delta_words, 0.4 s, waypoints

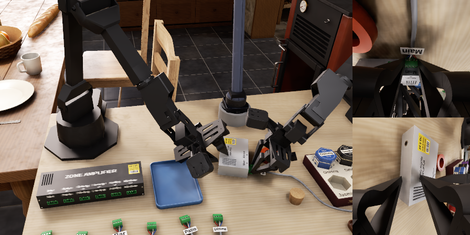R 120 576 638, 64 74 22, 75 -66 0, 32. L 202 585 608, -51 86 8, -19 -3 -98, 19. Camera 1409, 0 58 82, 100 -1 0

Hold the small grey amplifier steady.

R right 0 tipaway 0 close 2 L left 1 away 1 tipaway 1 open 15
